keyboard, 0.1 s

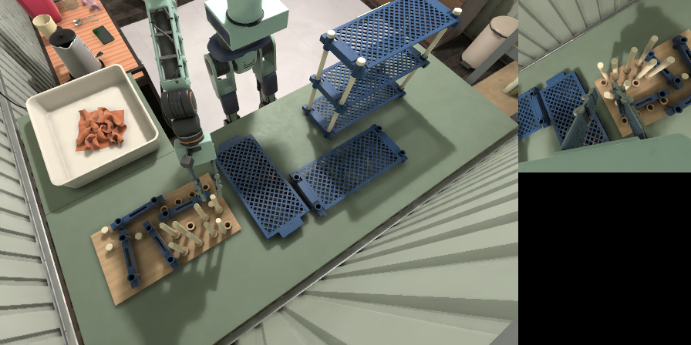R -137 733 266, 16 87 -47, -95 1 -30, 35. Base. Camera 1738, 1 91 41, 100 -1 0

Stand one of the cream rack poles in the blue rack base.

> a1 f9 w2
